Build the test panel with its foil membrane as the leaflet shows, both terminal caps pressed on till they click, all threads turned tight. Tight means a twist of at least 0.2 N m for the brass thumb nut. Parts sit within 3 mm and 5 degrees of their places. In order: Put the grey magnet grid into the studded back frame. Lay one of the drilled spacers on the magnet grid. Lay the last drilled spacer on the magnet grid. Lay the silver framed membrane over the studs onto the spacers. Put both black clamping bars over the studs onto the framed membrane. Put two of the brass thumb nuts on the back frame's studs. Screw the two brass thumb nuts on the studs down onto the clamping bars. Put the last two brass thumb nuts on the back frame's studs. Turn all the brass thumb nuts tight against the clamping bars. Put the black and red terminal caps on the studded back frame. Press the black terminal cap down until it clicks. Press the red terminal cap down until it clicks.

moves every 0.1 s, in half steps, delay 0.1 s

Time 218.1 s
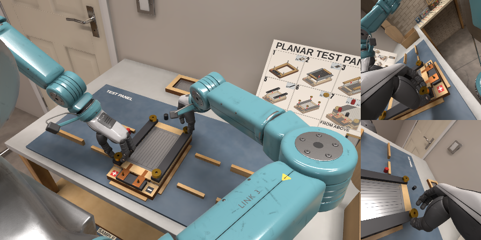C541 R504631391500600500465500594032t515523624i524570626m506570625e546573305 L455636364500600501404500529017t517470624i524436625m506439625e374549386

R501502503500454500500 L500500500499546502500e473594525
R502502501500450500500 L500498500499550502500e482592520
R502506501499434497500 L499500502499566502500
R500510500501418498500 L499500502500586500500
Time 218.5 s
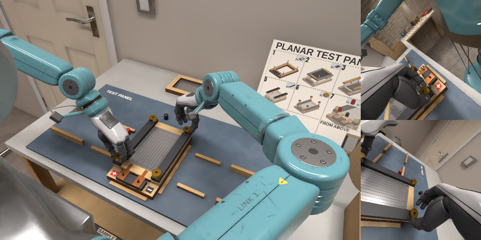C541 R504632391500600500439500579032t515523624i524570626m506570625e545577307 L455636364500600501417500555017t516470624i524437625m506439625e371563390

R497518501500428500500 L499500502500598500500
R499524502500448500500 L499500502499600502500
R500518500500474500500 L499500502499600502500e585518496
R500508500 L499500502499594502500
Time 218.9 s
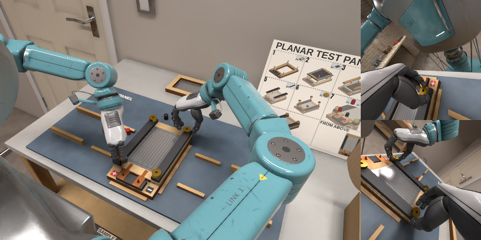C541 R504635391500600500408500539032t515523624i524570626m506570625e537585315 L456636364500600500475500597017t516469624i524436625m506439625e386575391

L499498502501560503500t498491498i499508498
R499500502501500498500 L497498501502524501500
hold
hold
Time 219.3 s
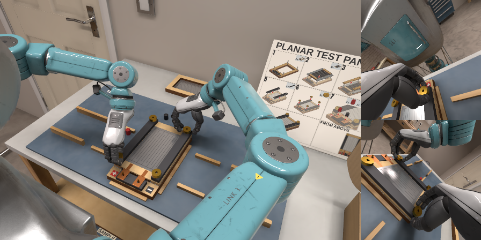C541 R504636391500600500408500538032t515523624i524570626m506570625e537585315 L456636364500600500510500599017t515469624i524436625m506438625e393576390

hold
R500500500500502500500t500506500i500494500m500495500 L499498502501498503500t500495499i499504499m500503499
R500500500500504500500t500510500m500490500 L499496502499492502500t500501500i499500500m500500501
R500500500500508500500t500505500i500494500m500494500 L499488502500470500500i500499500m500499500
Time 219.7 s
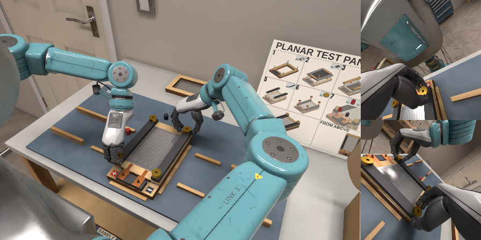C541 R504636391500600500408500539026t515526624i524567626m506568625e537585315 L455636364500600500510500600018t514470624i524436625m506438625e392576390

R500500500500512500500t500499500i500494500m500496500 L497478501502444501500t500502500i500499500m500499500e449480506
R498500499500522500500t500503499i499498499m500500499 L497478501502420501500t500502500i500498500m500498499e430474506
R501500498500536500500t501509498i499497499m500498499 L497486501500404500500t500503500i500497500m500498499e416470502
R501500498500558500500t501511498m500498499 L498494499498400499500t501505500i500495500m500494500e416468497
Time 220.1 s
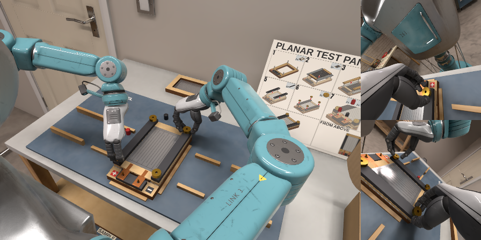C541 R504636391500600500413500550020t515528624i524563625m506563625e541584312 L455632364500600501466499594022t514472624i524434626m506436625e379571391

R500498500500576500500t501508498m500497499 L498496499498402499500
R500498500502576501500t501508498i499496499m500496499 L499498497498414499500m501496500e455450489
R500498500501566503500t502509497i499495498 L501498498498428499500e478434486
R500498500499558502500t502511497i499494498m500495498 L502500501500436500500
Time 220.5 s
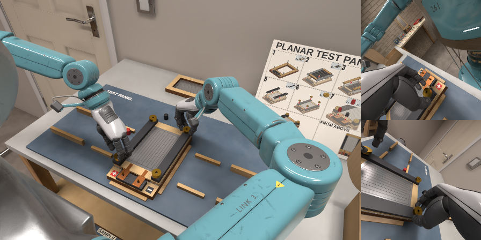C541 R504636391501600500443501582018t514530624i524564626m506563625e545579307 L455632364500600501419499559031t515476624i524430626m506430625e369564390

R500498500499556502500t502509497i499495498m500496498 L500500500500438500500e503440484
R499498502500556500500t502507498i499496499m500497499e497492503 L499500497498440499500e497474492
R499498502500554500500 L499500497498442499500
R500498500500554500500 L500500500500442500500
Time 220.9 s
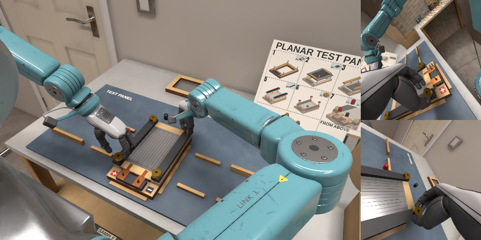C541 R504636391500600500480501598018t515530624i524563625m506563625e546575306 L455631364499600501402499518032t515476624i524430626m507430625e369553387

R498500499500566500500t502509498 L502500501500430500500
R498500499500580500500t502508498 L502500501500412500500
R498500499500590500500e460496546 L504498502501400498500e566522510
R500500500500596500500t502509498 L504498502501394498500
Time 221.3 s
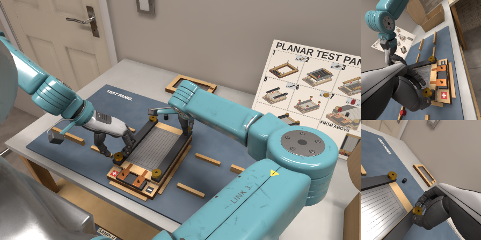C541 R504636391500600499526500596018t515530624i524563625m506563625e542575310 L455632364499600500405499468032t515476624i524430626m507430625e371558389

R499498502500598500500t502510497i499495498m500496498 L503502499501396498500e609504496
R499498502500598500500t502511497m500495498 L500506500500400500500
R500500500500598500500 L500514500502416501500
R500500500500600500500t503512497i499495499m500495498e420514552 L500524500502438501500
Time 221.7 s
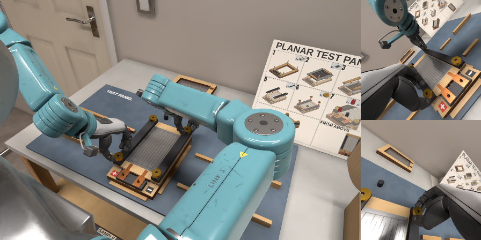C541 R504636391500600500582500558018t514530624i524563625m506562625e531576321 L455632364500600500451500413032t515476624i524430626m507430625e391560388

R497498501498600499500 L500522500502464501500
R497498501498598499500e411510542
R498500499500574500500
R498500499500536500500
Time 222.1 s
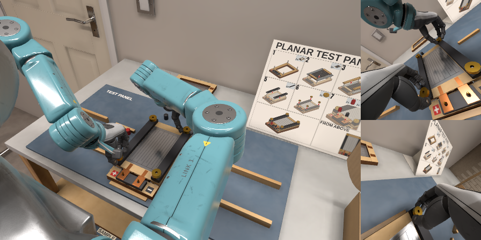C541 R503636391500600500599500484017t514531624i524563625m506563625e511580332 L455636364500600501479501402032t515476624i524430626m507430625e401565387

hold
Rt502509498
Rt502507498i499496499m500496499
R500498500t501505499i499497499m500497499 Lt500496500i500504500m500503500
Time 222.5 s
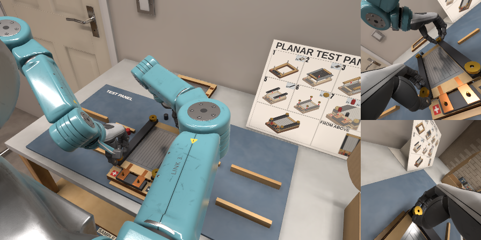C541 R503636391500600500597500476017t515531624i524563625m506563625e510580332 L455635364500600501479501402032t515476624i524430626m507430625e401565387

R500498500500498500500t500502500i500499500m500499500 L501502498500502500500t500494500i500506500m500509500
R500496500500490500500t500499500i500501500m500501500e508488497 L501502498498504499500i500506500m500505500
R500486500500468500500i500501500e529468489 L499500497498508499500t500495500i500506500m500505500
R502476501500442500500t500499500i500502500m500502500e550456481 L498500499500514500500t501498499i500502499m500501499
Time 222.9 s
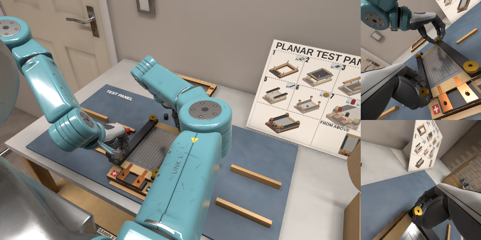C541 R503635391500600500599500485021t515529624i524565626m506565625e512577331 L455636363500600500476500403021t515471625i524436626m507436625e400565387

R502480501500418500500t500498500i500503500m500502500e569460467 L500500500500524500500t501495499i499502499m500503499
R501488498499404502500t500495500i500505500m500505500e581474455 L500500500500538500500t501492497i499503498m500504498
R501494498499398502500e582488449 L500498500500564500500t500492498e439482510
R500496500500396500500m500503500 L500500500500586500500t499492498i500504499m500505498
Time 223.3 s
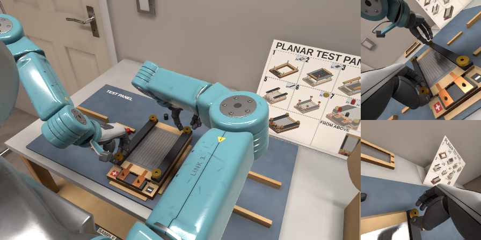C541 R504632391500600500592500540027t515526624i524569626m506568625e524571326 L455636363500600500456500410019t516470624i524437625m507436625e396564388

R500500500500396500500 L500498500500596500500e404484505
R500500500500396500500m500501500 L500498500500598500500t499491498
R503500499499398502500 L500500500500598500500t499490497i499504499m499506498e424474494
R503500499499404502500e543500453 L500500500498594499500t499489497i499505499
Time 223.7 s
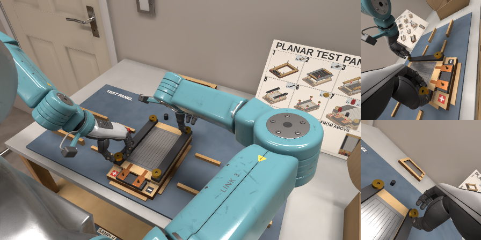C541 R504632391501600499531500595031t515524624i524570626m506570625e542571311 L455636363499600501406500466018t516469624i524437625m506437625e374559389

R502500501502424501500t501499500 L500498500498572499500m500507498
R501496503502448501500 L500498500498550499500m500506498
R500504500499460502500 L500500500500540500500
R501500503499462502500 L500500500500538500500
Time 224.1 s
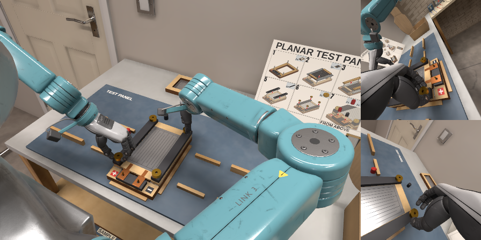C541 R504632391500600500487500599032t515523624i524570626m506570625e546572306 L455636363500600500400500508017t515469624i524437625m506437625e373550386

R502500501500460500500 L500498500500536500500e524458485
R502500501500460500500 L502498501502538501500e503508503
R500500500500458500500 L502500501502540501500
R499500502500456500500 L500500500500542500500e467586529
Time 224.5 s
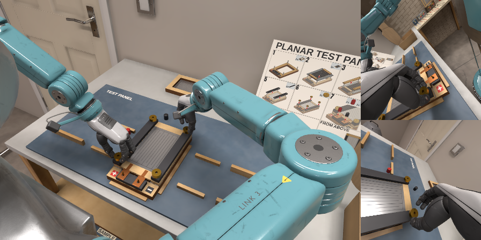C541 R504632391500600500463500593032t515523624i524570626m506570625e546573305 L455636364499600501405499531017t516470624i524438625m506437625e375547385

R500502500500454500500 L500498500498544499500e470590524
R502502501499450497500 L500498500498548499500e483590519
R502504501499434497500 L500500500500568500500
R500512500500420500500 L499500502502588501500
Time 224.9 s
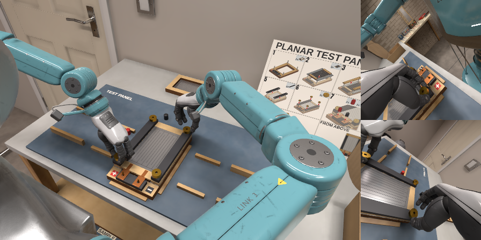C541 R504632391501600499428501569032t515523624i524570626m506570625e544579309 L455636364500600500425500566017t516469624i524438625m506437625e372568390

R499520502501430503500 L501500503500598500500
R499524502502450501500 L500500500500600500500e581528501
R498518499501474498500 L500500500500600500500t498490497
L502498501500590500500
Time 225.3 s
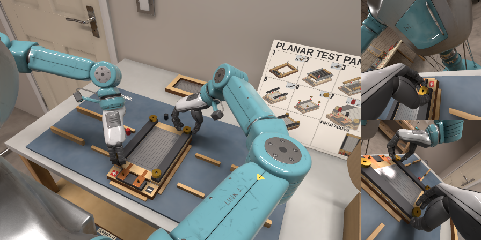C541 R504636391499600500407500538032t515523624i524570626m506570625e537585315 L455636364500600500486500599017t515469624i524437625m506437625e387575391

L500498500500554500500
L500498500502520501500
hold
hold
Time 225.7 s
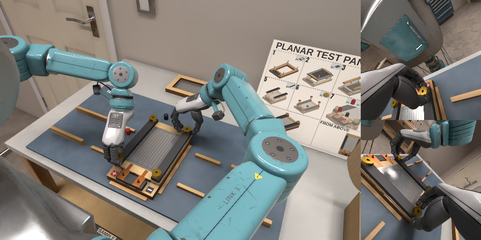C541 R504636391500600500407500538032t515523624i524570626m506570625e537585315 L455636364500600500511500599017t515469624i524437625m506437625e393576390

Lt498494498i499503499m501504498
hold
hold
Lt499493498
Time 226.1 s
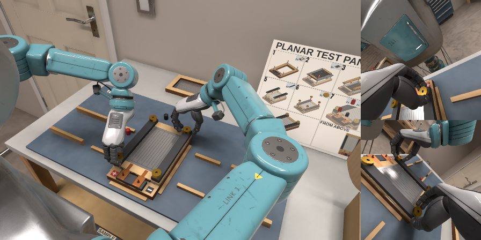C541 R504636391500600500407500538032t515523624i524570626m506570625e537585315 L455636364500600500510500599018t514470624i524437625m507436625e393576390

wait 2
R502500501500502500500t500503500i500496500m500497500 L499496502t500495499i499502499m500504499
R502500501500504500500t500509500i500494500m500495500 L500494500500492500500t500499500i500501500m500501500e493490501
R500500500500508500500t500510500i500494500m500495500 L500484500500470500500t500501500i500499500m500499500e470482504
R500500500500512500500t500504500i500494500m500495500 L500476500501444498500t500501500i500499500e447480507
R500498500500522500500t500498500i500499500m500495500 L499478502501420498500t500502500i500499500m500498500e425478506
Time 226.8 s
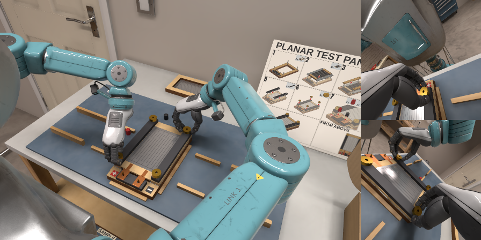C541 R504636391500600500409500542020t515530625i524565626m506565625e538584314 L455634364500600500496500600020t514471624i524435625m507435625e387573391

R500500500500536500500t500503499i499497499m500499499 L497488501500404500500t500504500i500496500m500496500e418478503
R501500498500558500500t501509498i499495499m500498499 L498494499498400499500t501505500i500495500m500495500e420470497
R501500498500576500500t502514496i499494498m500497498 L499498497498402499500t501504500
R499498497502576501500t503514496i499493498m500496498 L501498498498414499500i500497500e457446488
